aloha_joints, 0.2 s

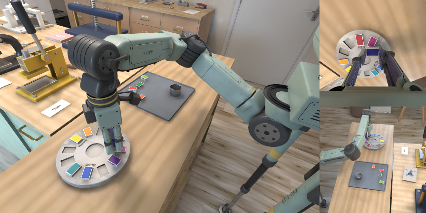R joints 14 113 -77 92 -65 102 -150, 620 297 77, -1 -1 -100, -80 59 0, 33. Torso joints 569. Base. Camera 382 518 466, 32 -69 -64, -89 -46 5
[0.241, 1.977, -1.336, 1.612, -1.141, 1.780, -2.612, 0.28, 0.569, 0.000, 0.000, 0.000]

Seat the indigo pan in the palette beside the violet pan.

[0.123, 1.966, -1.370, 1.538, -1.171, 1.771, -2.640, 0.25, 0.570, 0.000, 0.000, 0.000]
